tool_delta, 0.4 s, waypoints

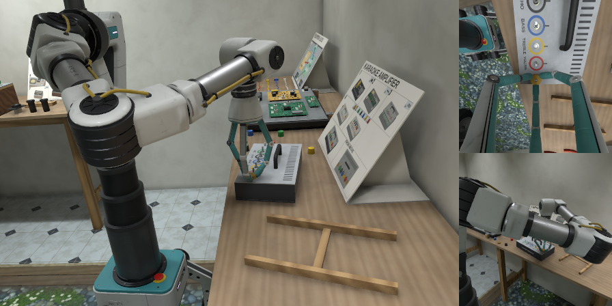R 16 400 811, 0 100 0, 71 0 -70, 18, tips 0 -14 198, 14 8 198, -14 9 198. Base. Camera 471, -3 38 92, 100 9 0

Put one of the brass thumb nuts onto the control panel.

R501502501500500627485t500511496i478492492m520489492 B500500500
